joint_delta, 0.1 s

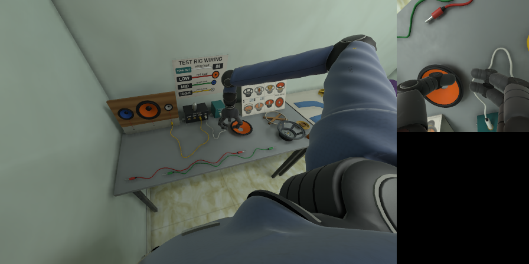R joints 103 61 -124 107 -77 -3 83, 635 -522 77, -10 -14 -98, 62 76 -18, 28, tips 0 -26 159, 15 24 160, -15 24 160. Torso joints 752. Base. Head -25 48. Camera 128 -41 766, 61 -28 -74, -42 -91 0

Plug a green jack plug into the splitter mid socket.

R501563506527499488556499t500500500i500500500m500501500 B500500500 E501500
